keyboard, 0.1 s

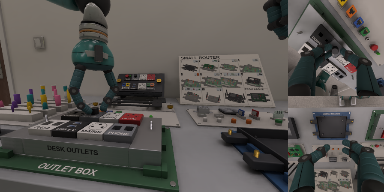R 264 -82 202, 0 100 0, -99 0 11, 30, tips 0 -24 146, 12 23 147, -12 23 147. L -117 69 278, -3 100 -3, 82 4 57, 20, tips 0 19 145, 12 -18 147, -12 -18 146. Base. Camera 134, 0 16 99, 100 0 0

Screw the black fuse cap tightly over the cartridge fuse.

L> q11 x1 thumb 0 -1 0 index 0 2 0 middle 0 2 0
